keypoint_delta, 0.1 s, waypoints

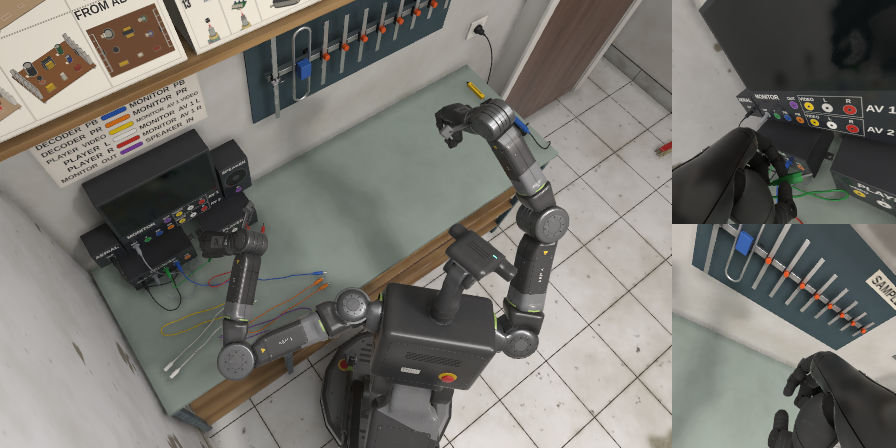R 352 1076 800, 0 100 0, -36 0 93, 8, tips 18 31 106, 18 64 108, 7 43 74, -10 40 66, -22 39 60. L -275 1412 627, -12 96 26, 99 13 -5, 0, tips 17 -35 107, 20 -56 108, 6 -45 62, -10 -43 56, -22 -42 51. Base. Camera 1604, 6 89 45, 100 -6 0

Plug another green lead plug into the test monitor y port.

R500501501502499495499499504t500500500i500500500m500500499r500500500l500500500 L469506491478494510487494505t501490495i500508496m500500500r500500500l500500500 B500500499
